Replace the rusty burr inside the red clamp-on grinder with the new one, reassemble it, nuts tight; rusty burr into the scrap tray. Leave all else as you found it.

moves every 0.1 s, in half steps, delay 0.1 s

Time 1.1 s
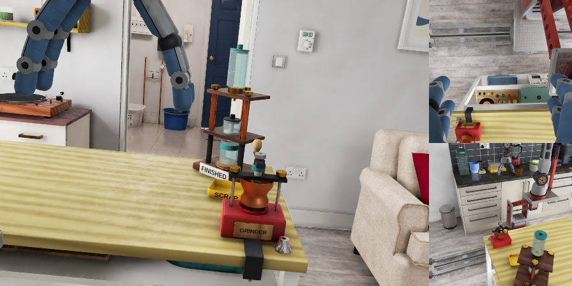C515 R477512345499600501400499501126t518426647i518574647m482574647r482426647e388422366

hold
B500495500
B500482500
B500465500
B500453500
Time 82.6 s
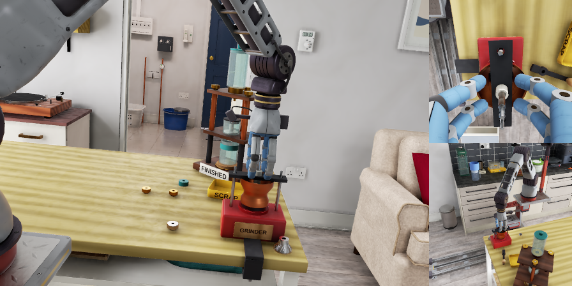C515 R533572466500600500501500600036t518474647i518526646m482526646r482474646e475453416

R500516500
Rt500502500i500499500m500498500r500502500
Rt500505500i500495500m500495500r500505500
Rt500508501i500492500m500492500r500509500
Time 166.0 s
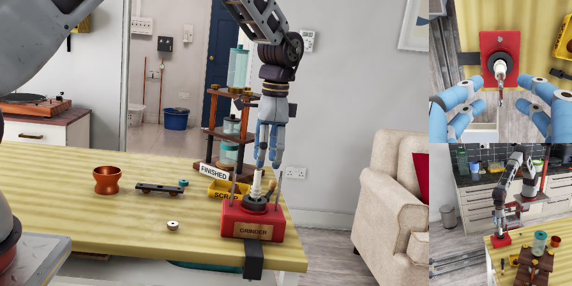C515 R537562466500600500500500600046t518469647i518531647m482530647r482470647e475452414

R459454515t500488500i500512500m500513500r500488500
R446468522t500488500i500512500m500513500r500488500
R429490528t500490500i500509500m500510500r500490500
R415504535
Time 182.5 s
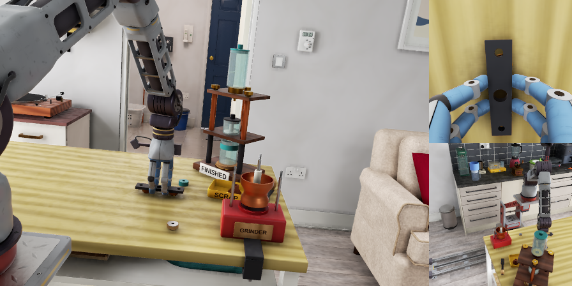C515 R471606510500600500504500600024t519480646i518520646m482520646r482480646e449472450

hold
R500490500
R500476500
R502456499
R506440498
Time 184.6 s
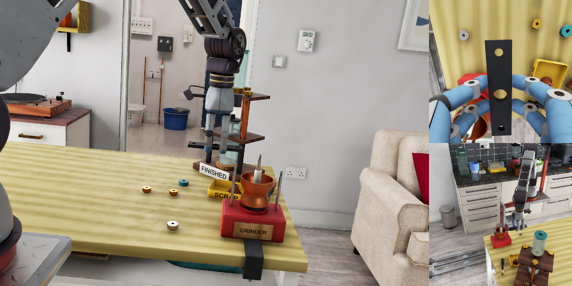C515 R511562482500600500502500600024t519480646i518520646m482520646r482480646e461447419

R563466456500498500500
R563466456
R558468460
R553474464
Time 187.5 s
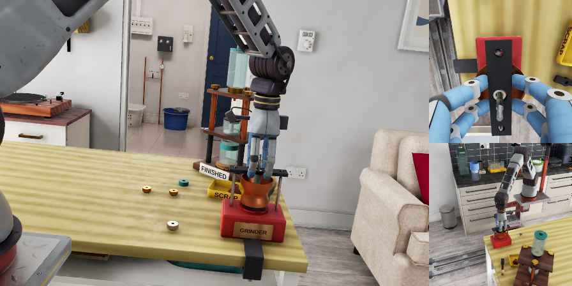C515 R533571467500600500501500600024t519480646i518520646m482520646r482480646e475453416

R500510500
R500510500
R500512500
R500508500
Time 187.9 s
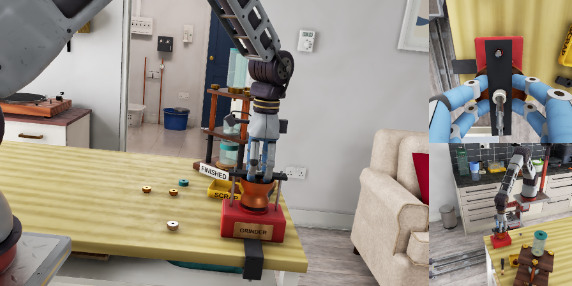C515 R534574467500600500501500600024t519480646i518520646m482520646r482480646e476454416

hold
R500500500
hold
hold
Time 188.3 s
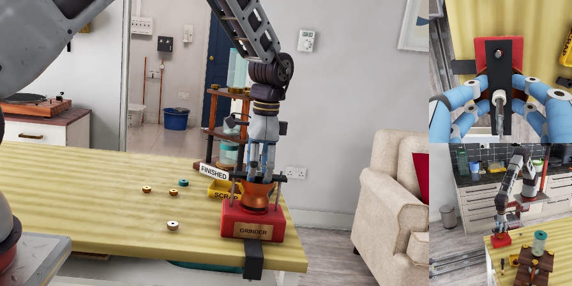C515 R534575467500600500501500600024t519480646i518520646m482520646r482480646e476454417

hold
Rt500512496i500484494m500483494r500517494
R500496500t500504499i500494499m500494499r500506499
Rt500499500i500501500m500501500r500499500
hold
Rt500499500
Rt500499500i500501500m500500499r500500499
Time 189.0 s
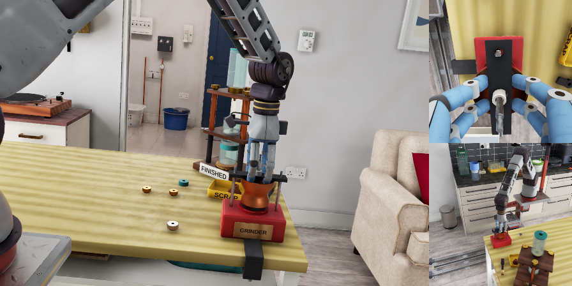C515 R534574467500600500501500600027t519478646i518522646m482522647r482478646e476454417

Rt500497500i500502500m500502500r500498500
hold
Rt500497500i500503500r500498500
Rt500497500m500503500
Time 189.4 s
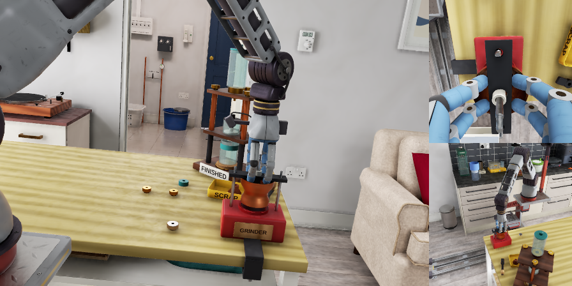C515 R534574467500600500501500600028t519478646i518522646m482522646r482477646e476454417

R500492500
R500478500t500496500i500504500r500497500
R498454501t500497501m500503500
R496434501t500500501
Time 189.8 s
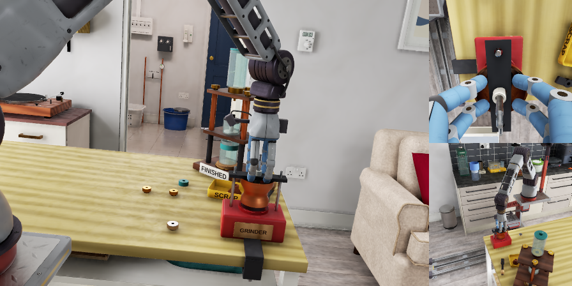C515 R534571467500600500501500600034t518474645i518525646m482524646r482475646e474452415

R492422507i500500501m500500501r500500501
R484422514t500502499i500495499m500495499r500505499
R473436520t500501501i500500501m500500501r500500501
R467452527t500503499i500496499m500496499r500504499
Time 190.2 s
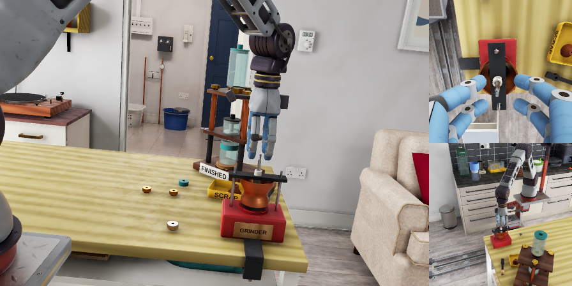C515 R532558468501600500501500600034t518475646i518525646m482524646r482475646e470448413

R460476538t500508498i500490497m500490497r500510497
R449496546t500499500i500501500m500501500r500499500
R437518555t500497501
R429538562t500495502m500507502
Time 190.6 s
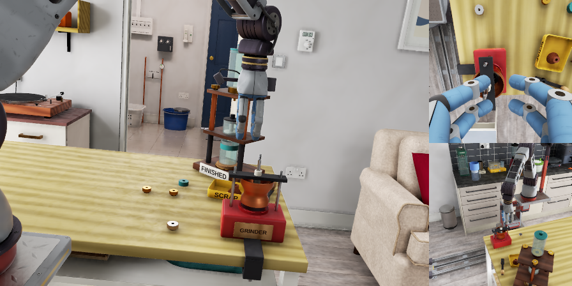C515 R524551476501600500501500600022t518480645i518518644m482518644r482482644e464445414

R426554567i500503501r500497501
R424560568
R424562568501500502500
R426562567
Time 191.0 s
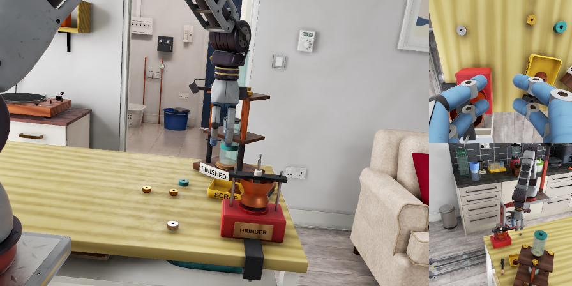C515 R506563491501600500501500600033t518475647i518524646m482524646r482476646e459451426

R429566564
R432572560
R440580551
R454586542
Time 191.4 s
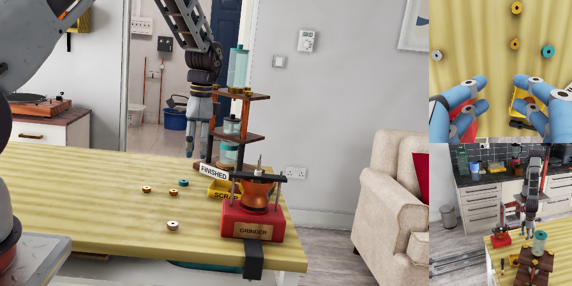C515 R492577504500600500501500600033t518475647i518524646m482524646r482476646e455459438

R468586529
R479578518
R489564510
R496550506
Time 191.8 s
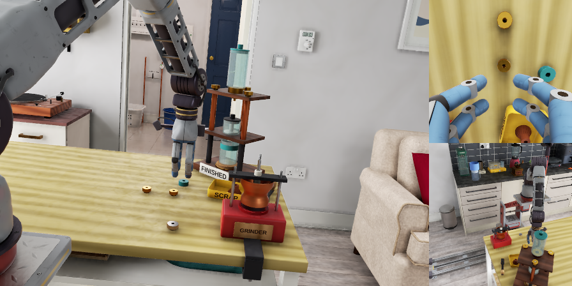C515 R486594509500600500501500600033t518475647i518524646m482524646r482476646e455469446

R501534502
R500518500
hold
hold
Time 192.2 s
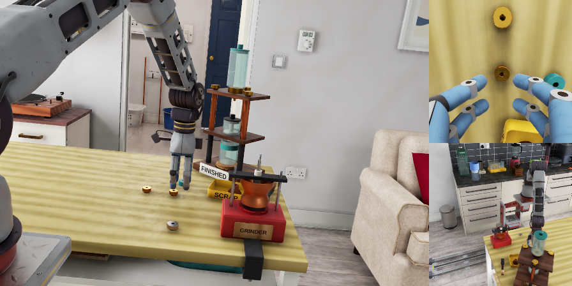C515 R485600510500600500501500600033t518475647i518524646m482524646r482476646e456472447

hold
R501512502
R499524504
R499530503
R500526500t500502500i500499500m500499500r500501500
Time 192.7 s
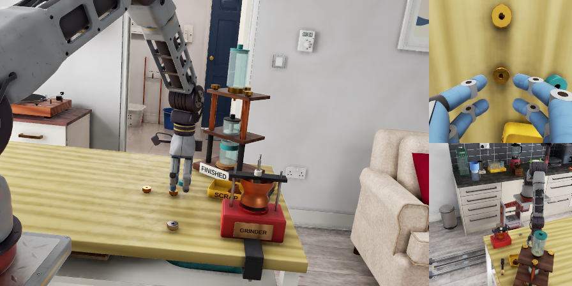C515 R485603510500600500501500600033t518475647i518524646m482524646r482476646e456473448

R502522499t500506500i500495500m500495500r500505500
R501516502t500509500i500492500m500492500r500508500
R500508500t500511500i500489500m500489500r500511500
Rt500506500i500490500m500490500r500510500
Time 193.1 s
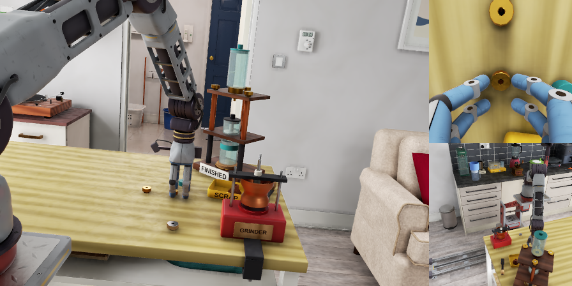C515 R485607510500600500501500600025t518480647i518521646m482521646r482479647e457476450

R500500500t500500499i500501500m500495500r500505500
Rt500504498i500496498m500499499r500501499
Rt500510496i500490496m500495497r500505497
Rt500514496i500483494m500489495r500511495
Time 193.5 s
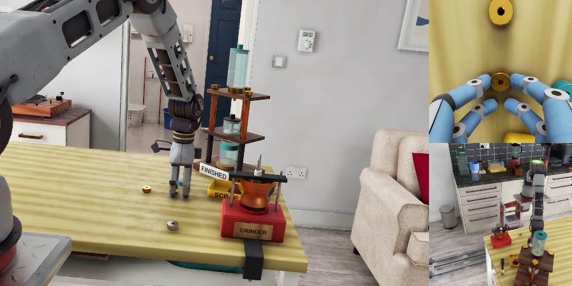C515 R485607510500600500501500600021t518482647i518520647m482513646r482487646e457476450

Rt500515495i500480493m500486494r500514494
hold
hold
R500492500t500513495m500493497r500507497
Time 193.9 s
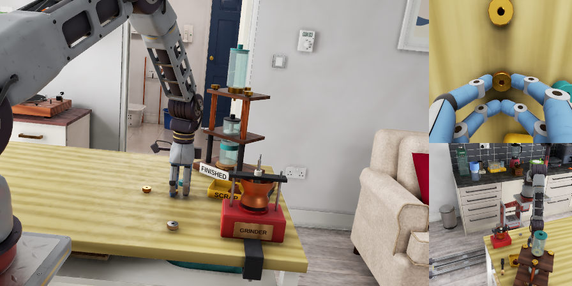C515 R485607510500600500501500600018t518485647i518519647m482506643r482494643e457476450

R500478500
R501456497500498500500
R505440496500496500500
R514426491500496500500
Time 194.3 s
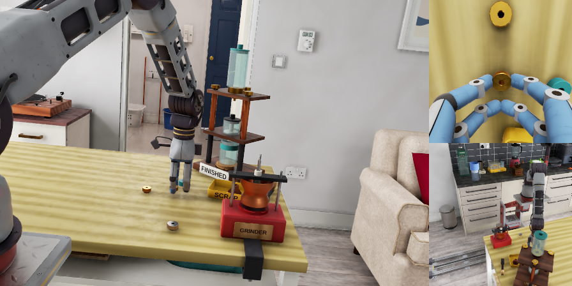C515 R486601510500600500500500600019t518485647i518519647m482506643r482494643e456471447

R521422486500496500500
R530422478500494500500
R540428475498494501500
R551438469498494501500
